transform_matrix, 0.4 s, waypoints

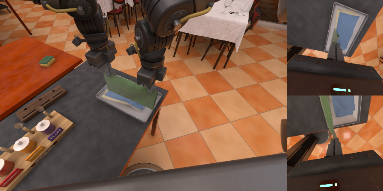R 413 -70 239, 2 -1 -100, 83 -55 2, 2. L 526 93 239, 2 -2 -100, 83 -56 3, 2. Base. Head -7 53. Camera 124 -9 586, 60 -7 -79, -12 -99 0
right matrix: 0.551 0.834 0.021 0.413 0.834 -0.551 -0.013 -0.070 0.001 0.024 -1.000 0.239; gripper: 0.002
left matrix: 0.557 0.830 0.020 0.526 0.831 -0.557 -0.020 0.093 -0.006 0.028 -1.000 0.239; gripper: 0.002
base: 0.000 0.000 0.000
head: -0.121 0.919

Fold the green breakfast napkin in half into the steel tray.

right matrix: 0.556 0.822 0.123 0.472 0.831 -0.550 -0.082 -0.085 0.000 0.148 -0.989 0.223; gripper: 0.003
left matrix: 0.562 0.818 0.122 0.585 0.827 -0.555 -0.088 0.078 -0.004 0.150 -0.989 0.222; gripper: 0.003
